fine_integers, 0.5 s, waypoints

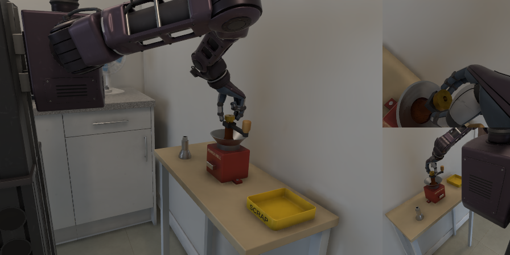R 475 -99 192, -1 1 -100, 100 6 0, 39, tips 13 13 105, 20 65 106, 5 65 105, -8 33 55, -18 32 50. Base. Camera 42 -771 386, 40 87 -28, 91 -41 1
47538,-9875,19235,-21511,-22788,-15,3926,1290,1323,10457,2028,6508,10566,521,6509,10536,-782,3336,5509,-1823,3229,5043,0,0,0

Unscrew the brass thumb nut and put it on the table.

47662,-9850,19269,-30453,-7665,20,3909,1299,1264,10458,2034,6534,10565,524,6503,10539,-782,3337,5516,-1814,3230,5055,-14,-12,0
